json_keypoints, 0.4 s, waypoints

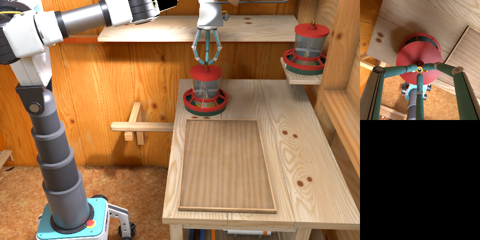R 633 167 204, 0 0 -100, -18 -98 0, 16, tips 0 -14 198, 12 6 198, -14 7 199. Base. Camera 449 -1154 840, 4 82 -57, 100 -7 -2
{"arm": {"points": [633.1, 166.6, 324.5, 635.7, 184.2, 204.5, 629.4, 149.0, 204.5], "thumb": [0.0, -13.7, 198.5], "index": [12.3, 5.6, 198.5], "middle": [-13.7, 7.4, 199.2]}, "base": [0.0, 0.0, 0.000]}

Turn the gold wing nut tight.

{"arm": {"points": [633.0, 168.4, 339.0, 621.2, 189.3, 219.0, 643.7, 147.5, 218.9], "thumb": [0.0, -20.0, 199.6], "index": [17.3, 9.1, 199.0], "middle": [-17.3, 9.4, 198.8]}, "base": [0.1, 0.0, 0.000]}
